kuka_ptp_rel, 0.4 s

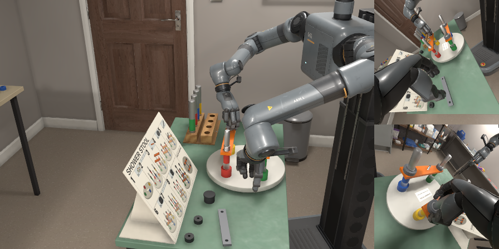R joints 31 60 -49 123 85 -61 -43, 425 -85 170, 2 1 -100, -14 99 1, 44, tips 16 17 123, 26 77 124, 6 77 124, -13 40 67. L joints 82 91 -103 90 147 -64 -98, 486 400 232, 0 0 -100, 0 100 0, 49, tips 17 -14 123, 27 -79 125, 6 -79 125, -13 -40 67. Torso joints 718. Base. Camera 800 1314 916, -12 -88 -46, -99 15 -3

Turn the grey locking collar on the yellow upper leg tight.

R: PTP_REL {A1 12.34, A2 -10.52, A3 -4.92, A4 -14.38, A5 12.79, A6 -24.46, A7 -36.70}
L: GRIP(49.1)
